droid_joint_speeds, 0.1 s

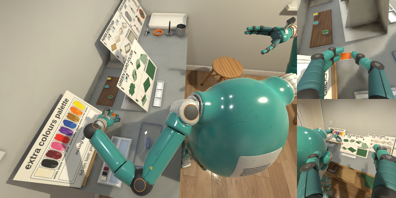R joints 36 56 39 129 139 -77 64, 292 -198 388, 3 99 -11, 99 -1 12, 126, tips 0 -75 146, 12 74 147, -12 74 147. L joints -40 45 66 107 112 -73 19, 208 594 96, 66 -26 -71, -52 -84 -18, 20, tips 0 20 145, 12 -14 145, -12 -21 147. Torso joints 431. Base. Camera -211 409 847, 54 -5 -84, -19 -98 -7

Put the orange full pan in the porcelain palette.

[0.00, 0.00, 0.00, 0.00, 0.00, 0.00, 0.00, 0.00, 0.000, 0.000, 0.000, 0.000, 0.000, 0.000, 0.000, 0.000, 0.000, -0.17, -0.46, 0.16, -0.14, 0.11, -0.29, -0.53, 0.96, 0.000, 0.000, 0.000, 0.000, 0.000, 0.000, 0.000, 0.000, 0.000, 0.000, 0.000, 0.000, 0.00]
